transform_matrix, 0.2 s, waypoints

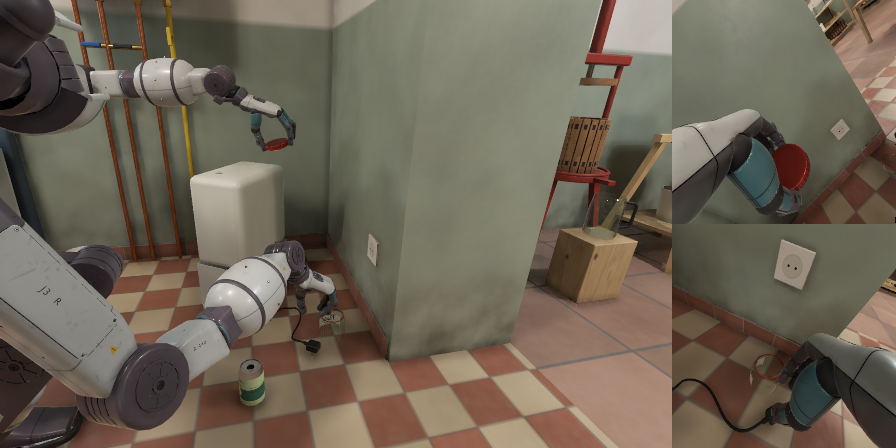R 723 248 167, -11 22 -97, 99 5 -10, 33, tips 22 30 153, 30 84 155, 6 84 154. L 651 561 626, 28 11 -95, -95 20 -25, 67, tips 23 -14 153, 31 -104 155, 5 -98 154. Camera 558 -639 799, 23 90 -36, 97 -24 3
right matrix: -0.031 0.994 -0.108 0.723 0.974 0.054 0.218 0.248 0.223 -0.099 -0.970 0.167; gripper: 0.033; thumb: 0.022 0.030 0.153; index: 0.030 0.084 0.155; middle: 0.006 0.084 0.154
left matrix: -0.162 -0.947 0.278 0.651 -0.974 0.199 0.110 0.561 -0.159 -0.253 -0.954 0.626; gripper: 0.067; thumb: 0.023 -0.014 0.153; index: 0.031 -0.104 0.155; middle: 0.005 -0.098 0.154

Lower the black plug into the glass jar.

right matrix: -0.122 0.992 0.023 0.699 0.970 0.115 0.213 0.261 0.209 0.049 -0.977 0.142; gripper: 0.021; thumb: 0.023 0.041 0.151; index: 0.030 0.077 0.153; middle: 0.006 0.080 0.153
left matrix: -0.154 -0.949 0.274 0.646 -0.975 0.191 0.115 0.573 -0.162 -0.249 -0.955 0.626; gripper: 0.052; thumb: 0.024 -0.043 0.149; index: 0.029 -0.082 0.153; middle: 0.005 -0.092 0.153
